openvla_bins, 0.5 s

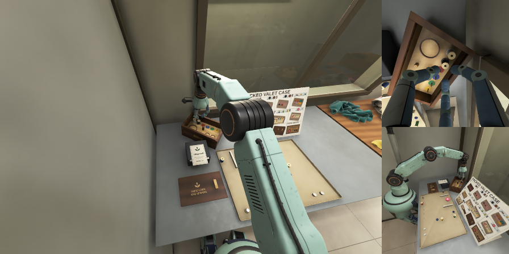R 51 -70 786, -1 63 77, 48 -67 56, 26, tips 0 -21 147, 18 10 147, -18 11 147. Base. Camera 665, 0 -66 -75

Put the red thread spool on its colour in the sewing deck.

128 128 128 128 128 128 48 128 128 128 128 128 128 128 128 128 111 125 148
